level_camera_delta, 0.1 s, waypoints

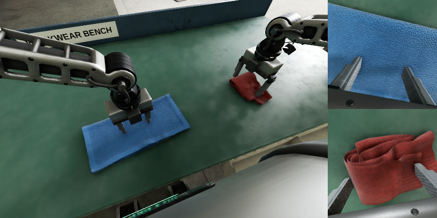R 325 397 409, 1 100 0, 45 0 -89, 108. L -89 398 225, 0 100 0, 89 0 45, 71. Base. Head -20 54. Camera 643, 0 81 58, 100 0 0

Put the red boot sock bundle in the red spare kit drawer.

R500503500500500501500 L500499500499501500500
